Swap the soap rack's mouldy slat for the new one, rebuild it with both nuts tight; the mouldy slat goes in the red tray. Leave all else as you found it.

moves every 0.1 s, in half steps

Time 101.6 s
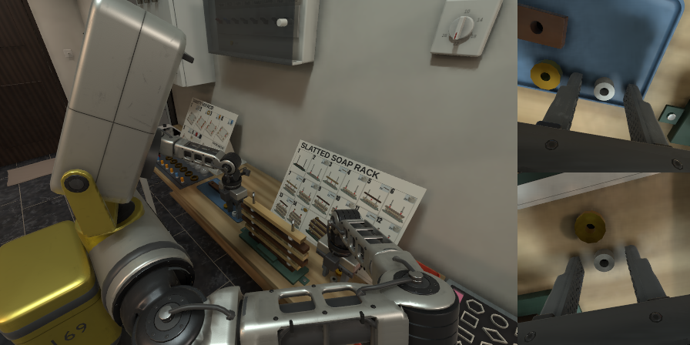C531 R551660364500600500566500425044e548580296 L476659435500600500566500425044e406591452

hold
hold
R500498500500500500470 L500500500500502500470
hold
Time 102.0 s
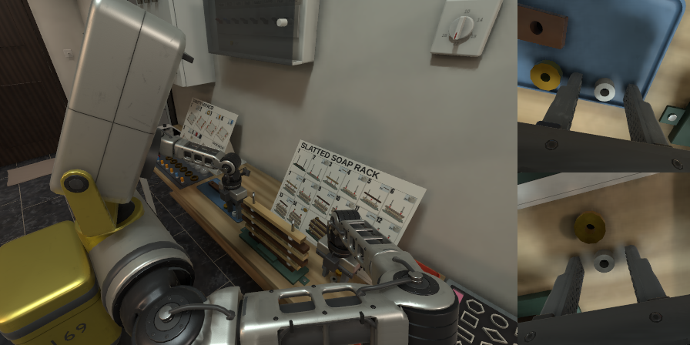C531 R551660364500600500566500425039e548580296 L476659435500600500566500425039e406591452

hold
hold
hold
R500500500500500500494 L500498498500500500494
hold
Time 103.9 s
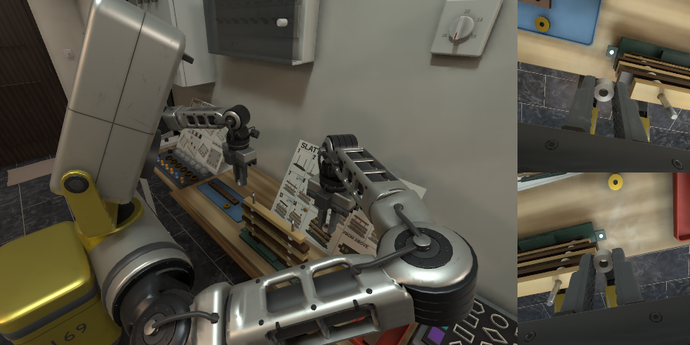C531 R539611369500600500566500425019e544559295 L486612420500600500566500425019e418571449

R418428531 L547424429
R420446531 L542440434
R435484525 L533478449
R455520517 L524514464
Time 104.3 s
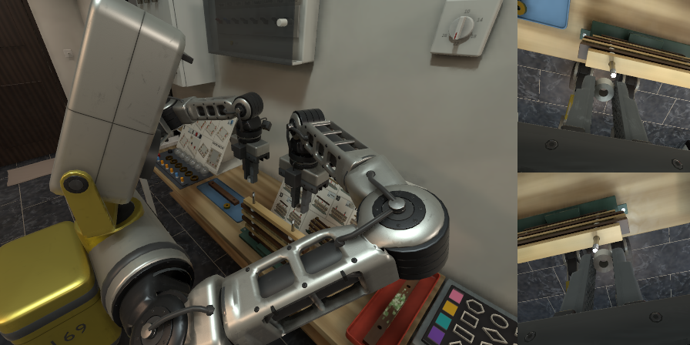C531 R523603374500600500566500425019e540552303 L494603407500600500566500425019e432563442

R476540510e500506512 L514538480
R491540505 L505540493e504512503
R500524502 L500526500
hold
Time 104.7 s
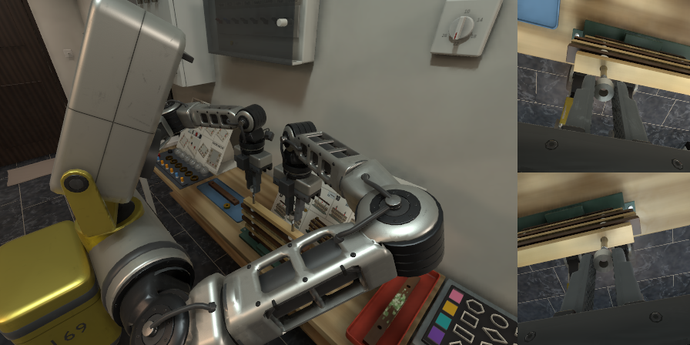C531 R521610375500600500566500425019e540554305 L495610405500600500566500425019e434566442

R500502498
hold
hold
R500502500 L500502500
R498504500 L500504498
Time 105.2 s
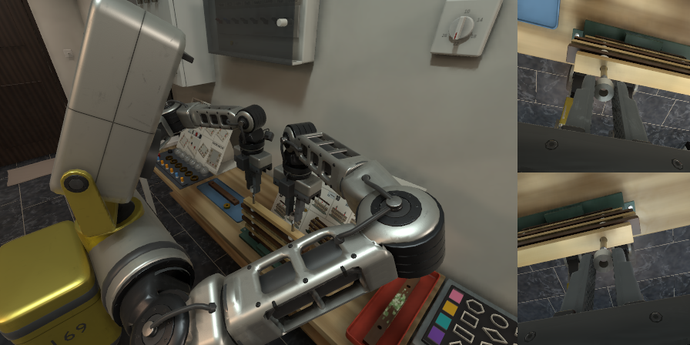C531 R521610375500600500566500425019e541554305 L495610405500600500566500425019e433566442

R498506500 L500506498
R500506500 L500506500
R500508500 L500508500
R500512500 L500512500
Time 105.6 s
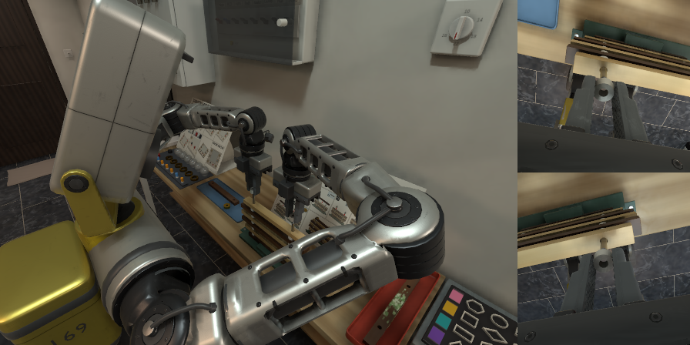C531 R521611375499600500566500425019e541554305 L495611405500600500566500425019e434567442

R500520500 L500518500
R500526498 L500526500
R500528500 L500530500
R500534500 L500530500
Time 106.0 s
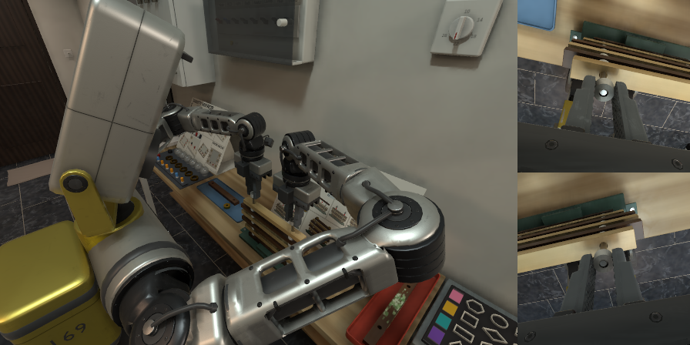C531 R521615375500600501566501425019e542556305 L495615405501600500566499425019e434568443

R500542500 L500540500
R498526500 L500538500
R498510500 L498512500
R500506500
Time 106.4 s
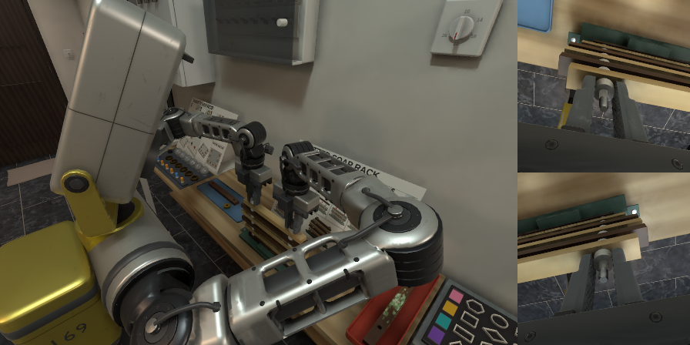C531 R521621375500600500566500425019e542559306 L495621405500600500566500425019e434571444

L500502500
hold
hold
R500500500500500500525 L500500500500500500525
hold
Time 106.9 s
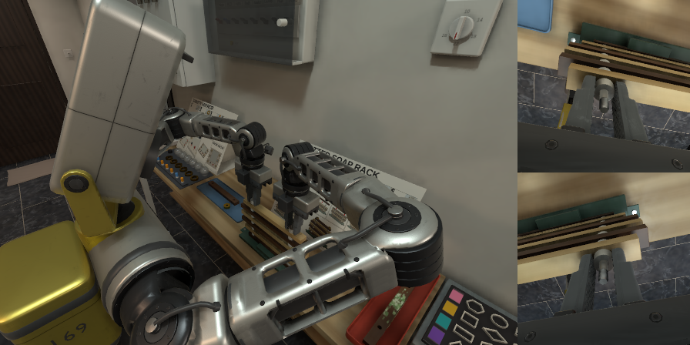C531 R521621375500600500566500425031e543559306 L495621405500600500566500425028e434572444

hold
hold
R500490500 L500490500
R500472500 L500470500
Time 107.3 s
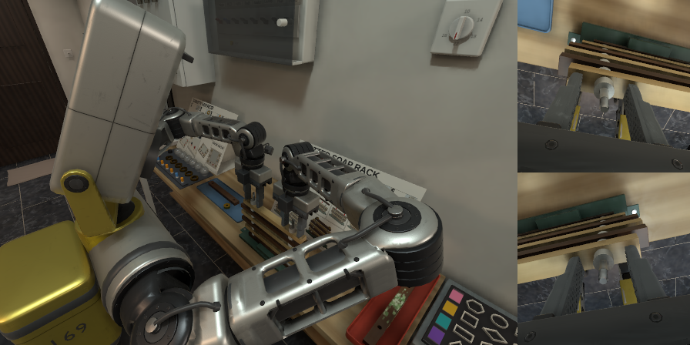C531 R521621375500600500566500425044e542559306 L495621405500600500566500425044e434571444

R502446498 L500442502500494500500
R504422499e485466491 L495414507500482500500
R514426498 L486416524500472500500e478456496
R529456497 L473444548500466502500
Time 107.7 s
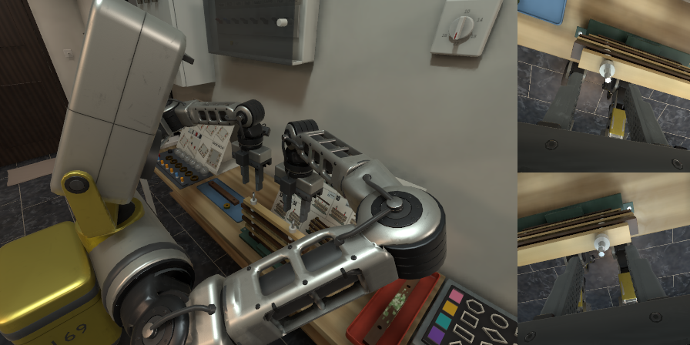C531 R522607375500600500566500425044e540553304 L493605407501600500574499433044e431564443

R548502494 L463486573500456502500
R564546493 L452524591500442500500
R576576493 L444548602500430500500
R581590491 L443556606500424500500
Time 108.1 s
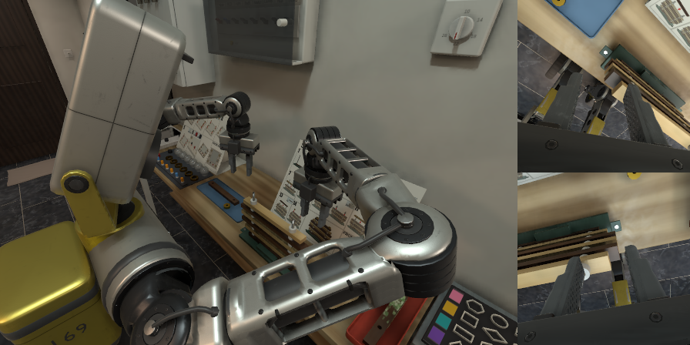C531 R535614373499600500566500425044e543559301 L484608426501600500595499469044e416567448

R581596490 L444556604500422502500e422526515
R579598489 L444554604502420502500
R570598492e511542498 L443554606502422500500
R556602495 L443556606500428500500
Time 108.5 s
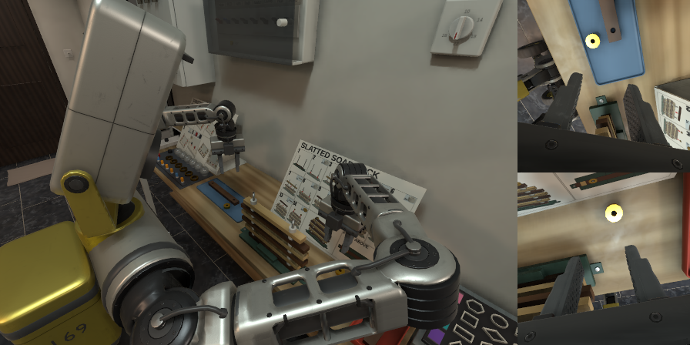C531 R550632371499600500566501425044e547569300 L473618446500600500598500521044e399573451

R535590496 L446556600500438500500
R517568497 L452558589500450500500
R506538499 L464556567502464500500
R500516500 L480552535502480500500
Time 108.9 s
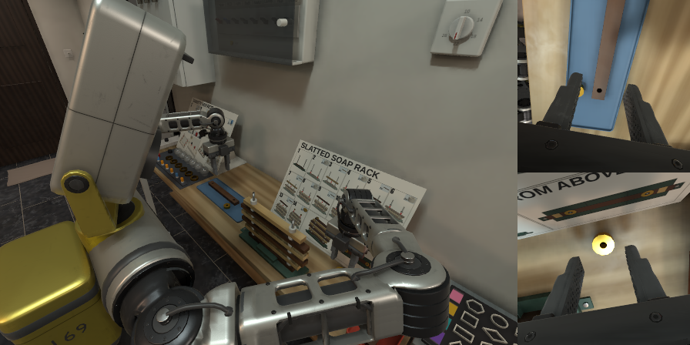C531 R557650370499600500566500425044e548577301 L461632468500600499578500562044e391579451

L492536513
hold
L502502500500500500500
L502500498
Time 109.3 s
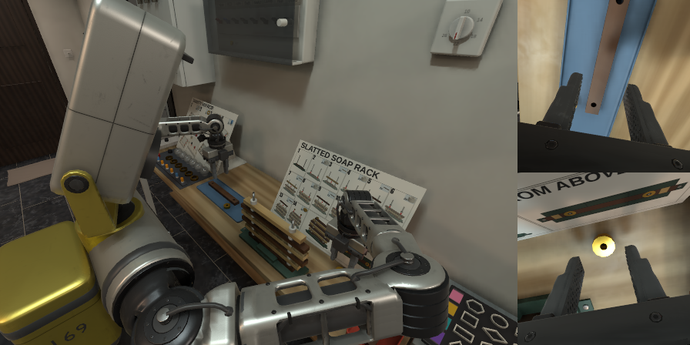C531 R557651370499600500566500425044e548577301 L460637469500600500576500565044e390581451

hold
hold
L500520500
L502544500
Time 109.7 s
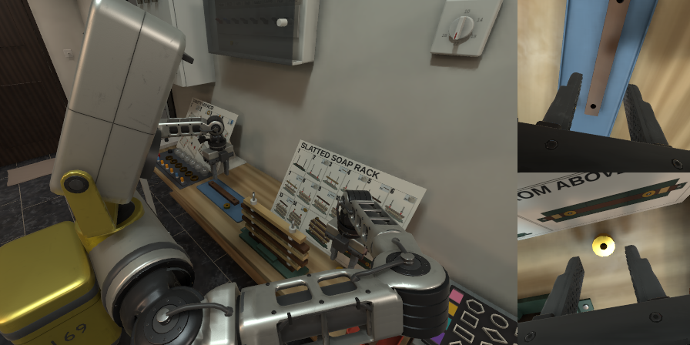C531 R557651370499600500566500425044e548577301 L460638469500600500576500565044e390581451

L500568500
L500582502e510520502
L500578502e510516502
L500562500
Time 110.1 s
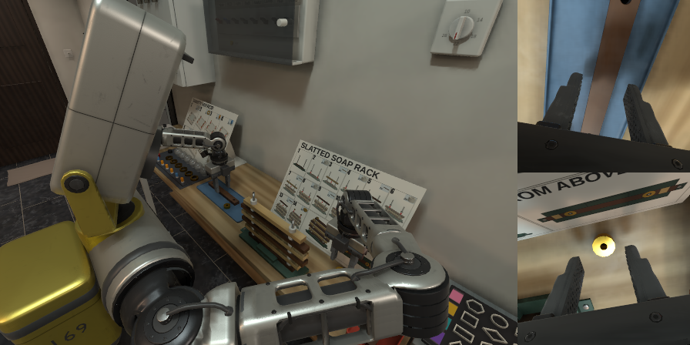C531 R557651370499600500566500425044e548577301 L461656470500600499576501565044e392585451

L500538500502502500500
L500514500
L500502500
L500500500
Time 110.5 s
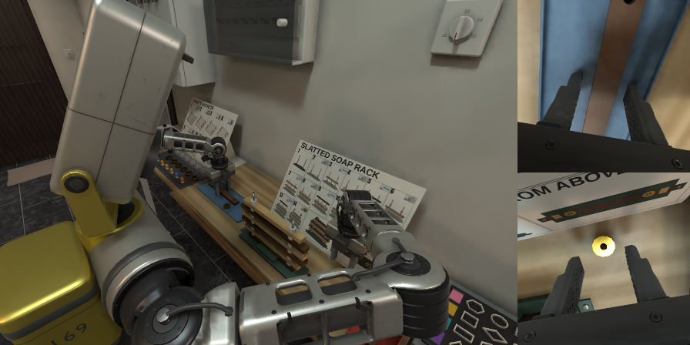C531 R557651370499600500566500425044e548577301 L461659469500600500577500564044e393587451

L500500500500500500474
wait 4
L500500500500500500494
hold
hold
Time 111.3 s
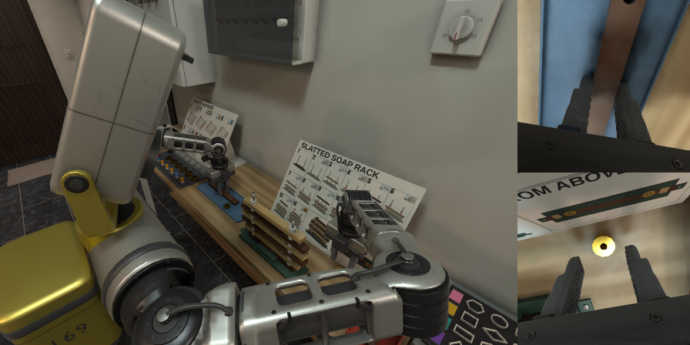C531 R557651370499600500566500425044e548577301 L461659469500600500577500564023e393587451

L500480500
L500456500
L505420495
L508396487
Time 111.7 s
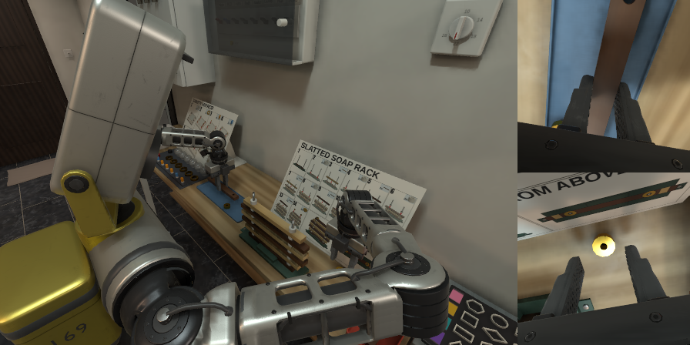C531 R557651370499600500566500425044e548577301 L461650469500600500577500564023e392584451

L520386469
L531392449498498500500
L545408429e535460500
L554426412
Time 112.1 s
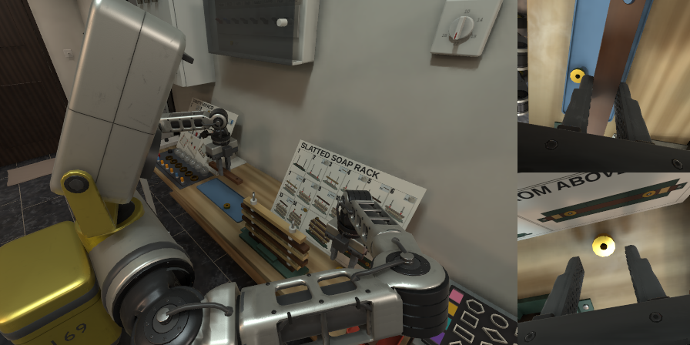C531 R557651370499600500566500425044e548577301 L466629461500600500576500565023e395576451

L560442401
L562452397
L563456395
L563458395
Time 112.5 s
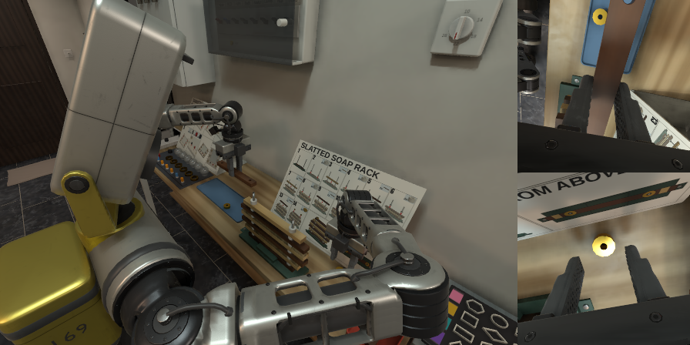C531 R557651370499600500566500425044e548577301 L479617440500600500576500565023e410570450

L565458395498498500500e583462476
L565458395e585458468
L563458395
R500500500 L563458395
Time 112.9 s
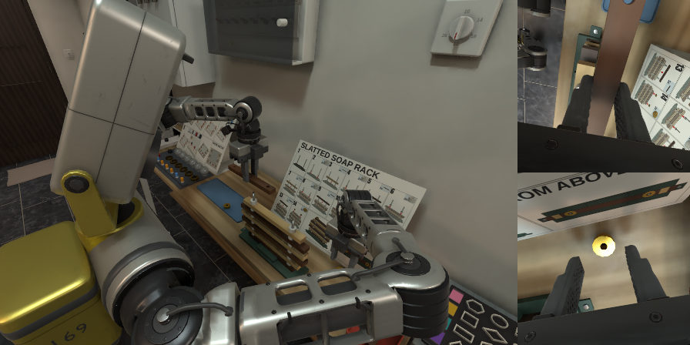C531 R557650370500600500566500425044e548577301 L494607414500600500575500566023e429562443

L562460399
L557470404
L545502425
L531532449
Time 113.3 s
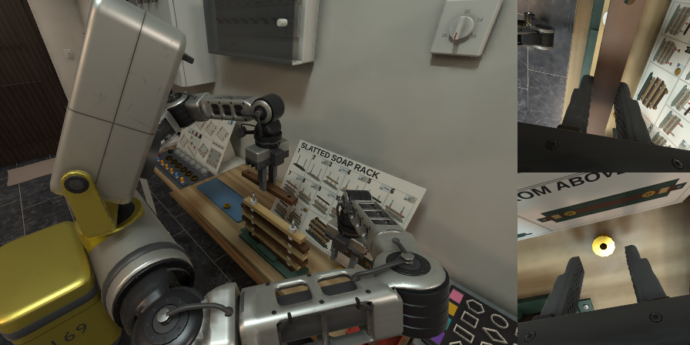C531 R557651370499600500566500425044e548577301 L506602394500600500575500566023e445557432

L517548474
L506546491
L500526498
L500508500
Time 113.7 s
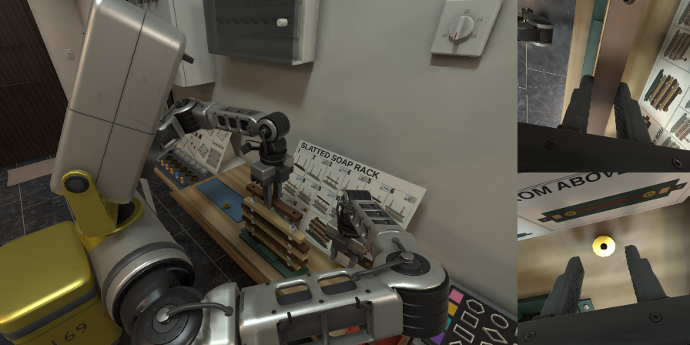C531 R557651371499600500566500425044e548577301 L508610390500600500576500566023e448561431

hold
hold
L500502500
L500504500
L500506500
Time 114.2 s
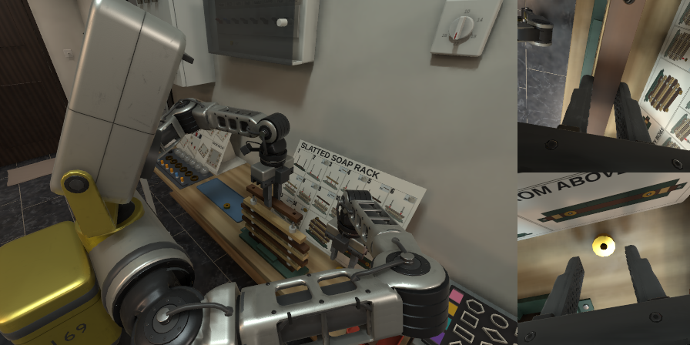C531 R557651370499600500566500425044e548577301 L508611390500600500576500566023e448561431

L500506500
L500508500
L500512500
L500518500
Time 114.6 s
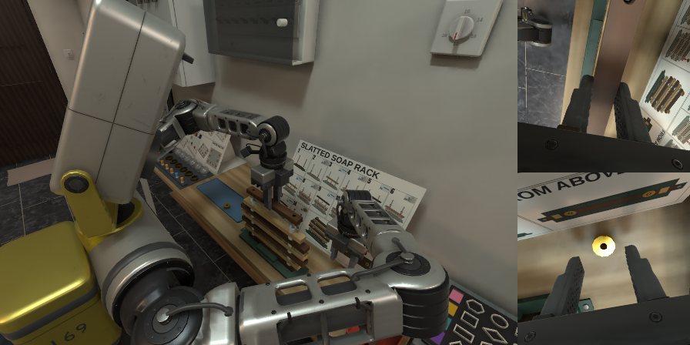C531 R557650370499600500566500425044e548577301 L508613390500600499576500565023e448562431

L500524500
L500526500
L500524500
L500520500e502500498
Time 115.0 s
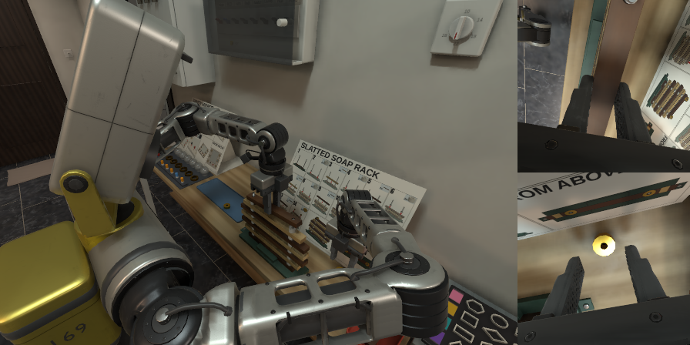C531 R557650370500600500566500425044e548577301 L508617390501600499575500566023e448564432

L500514500
L500506500500500500500
hold
hold
hold
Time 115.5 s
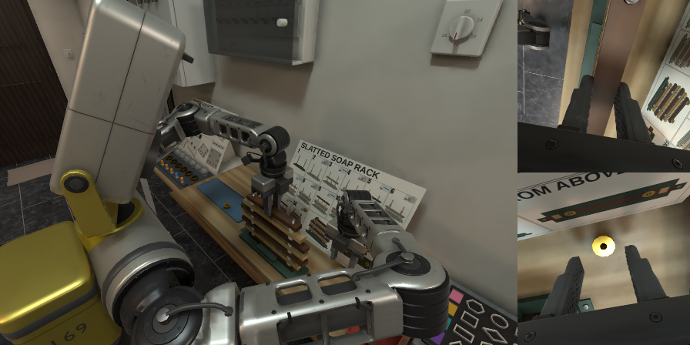C531 R557651370499600500566500425044e548577301 L508619390499600501575500566023e449564431

L500502500498500498521
hold
hold
hold
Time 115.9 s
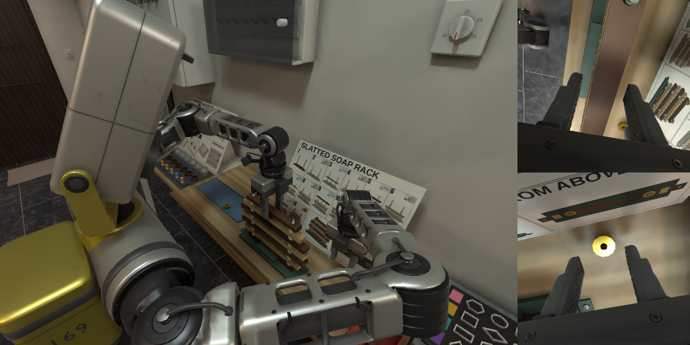C531 R557651370499600500566500425044e548577301 L508619390500600500575500566044e449564432

L500488498
L500468500500502500500
L497448508500508500500
L487436518500518500500
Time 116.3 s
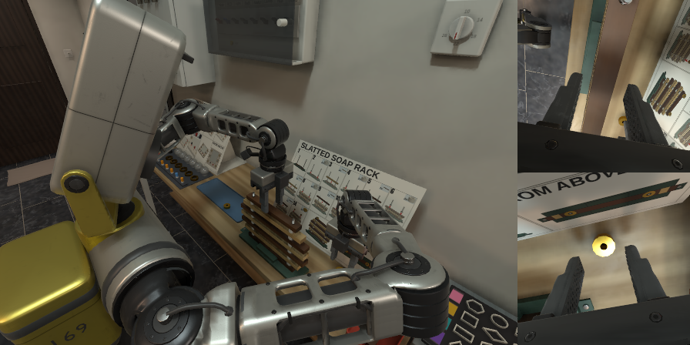C531 R557651370499600500566500425044e548577301 L508613391500600500577500564044e448561431

L471448542500530500500
L450482568500540500500
L436512588500550500500
L428526599500562500500
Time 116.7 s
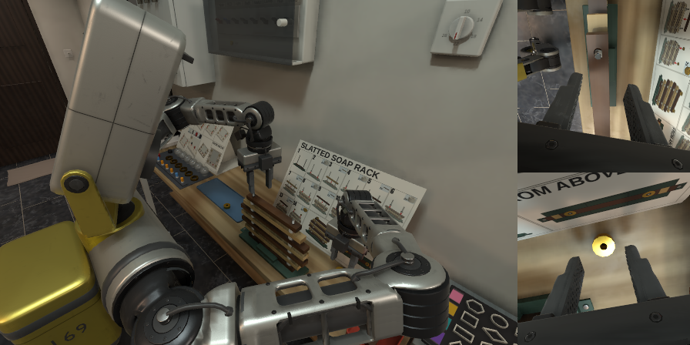C531 R557651370499600500566500425044e548577301 L500607401501600500590500544044e436562440

L426528603500570500500
L423532605502574502500e400536542
L424538603502576502500e404536530
L429550597500576500500e405542522
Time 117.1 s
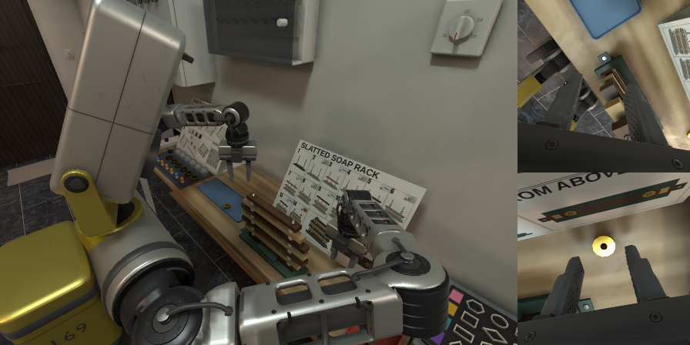C531 R557651370499600500566500425044e548577301 L482614426500600500599500486044e414571450

L436568588500574500500e414542514
L444586578502570500500
L457602560502562500500
L471612540502552500500
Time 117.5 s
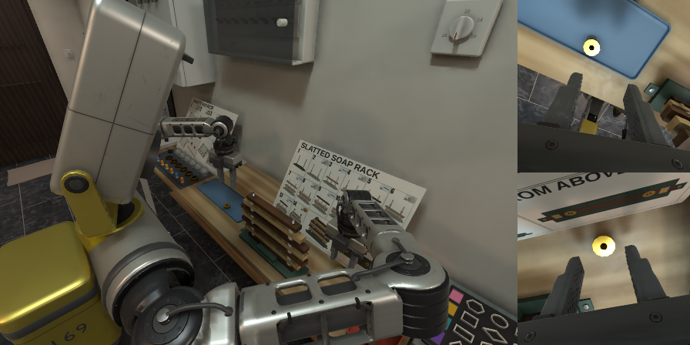C531 R557650370499600500566500425044e548577301 L470632443500600500579500439044e398581451

L482600521502538500500
L492574509500522500500
L497542504500510500500
L500516500
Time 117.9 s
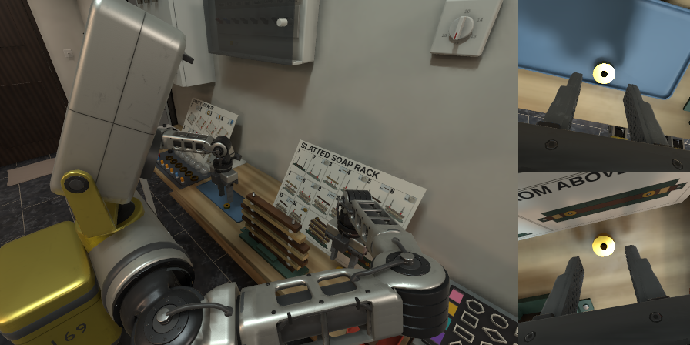C531 R557651370499600500566500425044e548577301 L467649446500600500566500425044e395587451

hold
L500500500
hold
R500508500 L502508500
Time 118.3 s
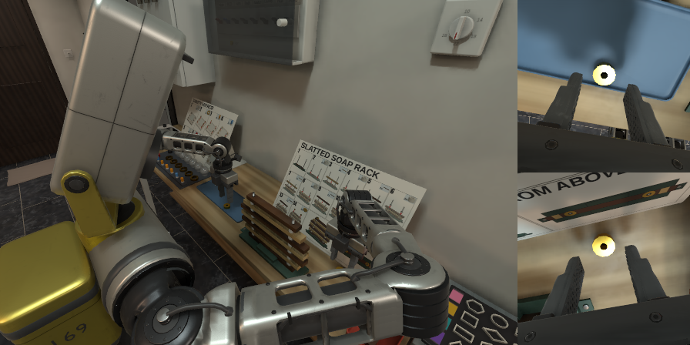C531 R557651370499600500566500425044e548577301 L467650446500600500566500425044e395587451

R500524500 L500524500
R500538500 L500538500
R500544500 L500544500
R500538502 L500538500
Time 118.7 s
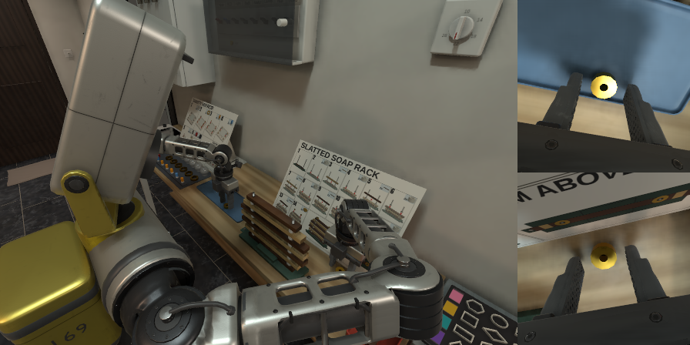C531 R557658370499600500566500425044e548580302 L467657446500600500566500425044e396590451

R500522500 L500522500
R500508500
hold
L500500500
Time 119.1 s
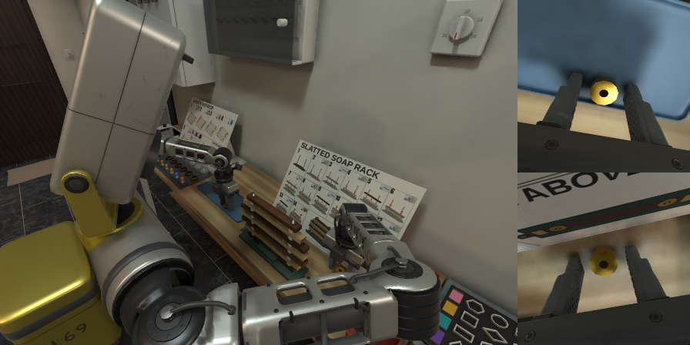C531 R557661371499600500566500425044e548582303 L467659446500600500566500425044e397591451

R500498500500500500476 L500500500500500500476
hold
R500500500
hold
hold
R500500500500500500495 L500500500500500500494
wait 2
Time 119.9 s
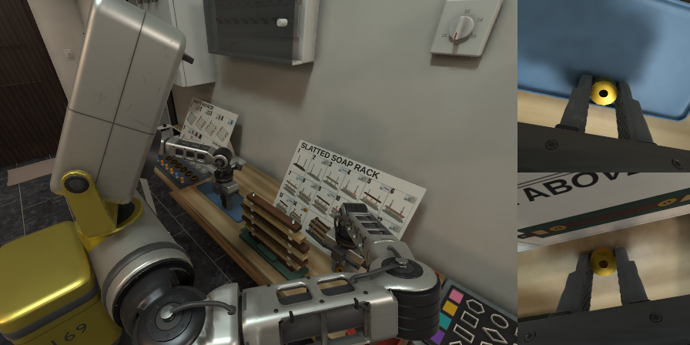C531 R557660371499600500566500425024e548582303 L467659446500600500566500425025e397591451

R500480500 L500480500
R500454500 L500456500500498500500
R498420502e501484494 L500422500500486500500e494466501
R492394501e494444487 L500394498500474500500
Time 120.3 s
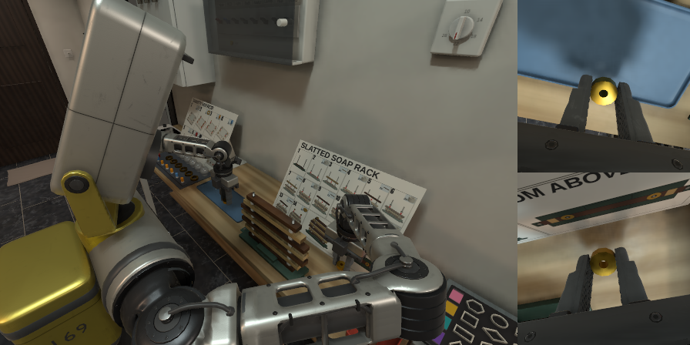C531 R557651371500600500566500425024e548579301 L467650446500600500569500428025e396587451

R478380500 L503376494500462500500
R461374505 L506374491500452500500
R444384507 L516378478498446502500
R430392508500494500500 L527384462498442502500
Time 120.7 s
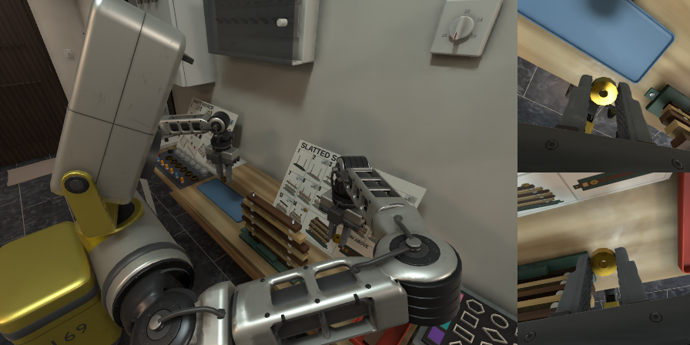C531 R549625372500600500566500425024e546565299 L469623444500600500589500455025e397578451

R419406510500472500500 L540398442500446500500
R415416512500444500500e483456517 L551414426500452500500
R419430510498422500500e484466522 L560436411500466500500
R428444508498414500500e488480522 L566454402500480500500
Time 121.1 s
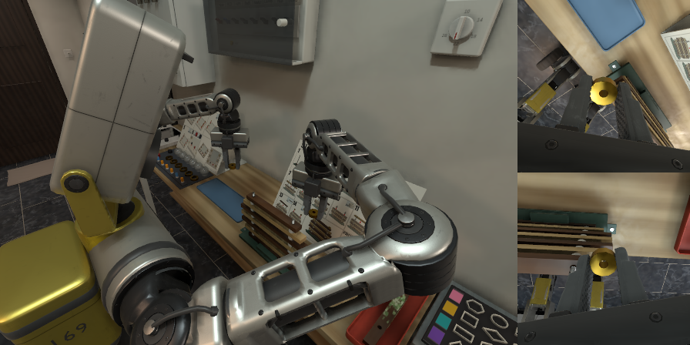C531 R531606374501600500589500454024e542556302 L479604428500600500599500488025e412567449

R444480507500424502500e495496519 L568468400
R456512507500440502500e500506514 L567480406
R475536504500462500500e505514509 L551512426
R489542502500478500500 L535540449
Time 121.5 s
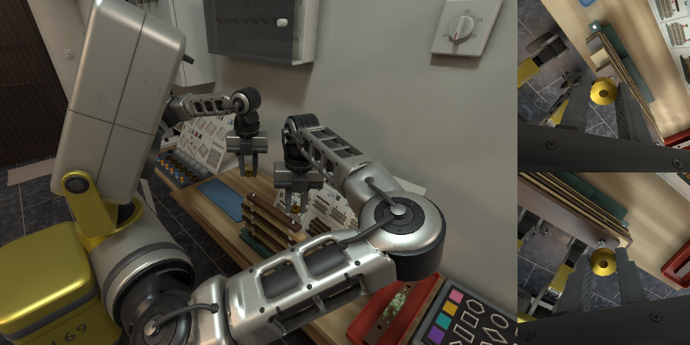C531 R522607375500600500600500498024e542557306 L493601409500600501600500491025e431562442

R498528502 L519550475
L508546491
L500528498
L498508500500498500500
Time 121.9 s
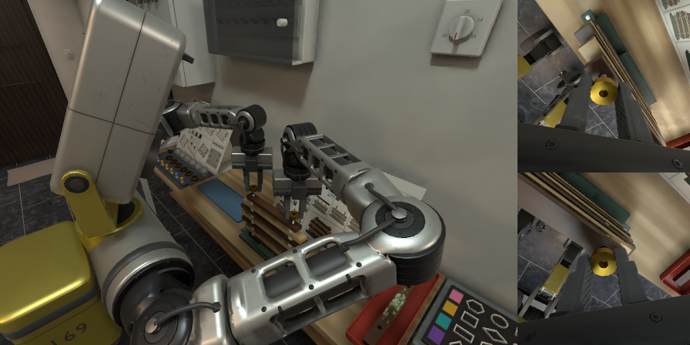C531 R521610375500600500600500502024e542558306 L495610405500600500600500491025e434566442

hold
hold
R500502500 L500502502
R500504500 L501504504
